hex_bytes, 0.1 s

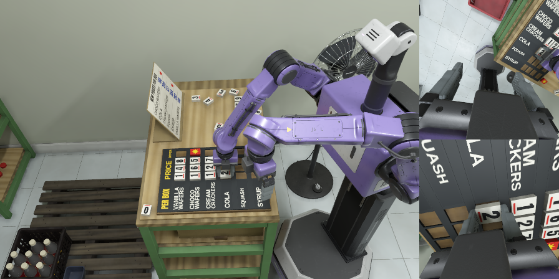R 7 1207 890, 0 100 0, -100 0 -1, 43. L 96 858 597, 0 100 0, -35 0 94, 94. Base. Camera 1262, -4 75 66, 100 5 0

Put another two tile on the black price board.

7F9802811800800800A6B800800800800800800000800800800
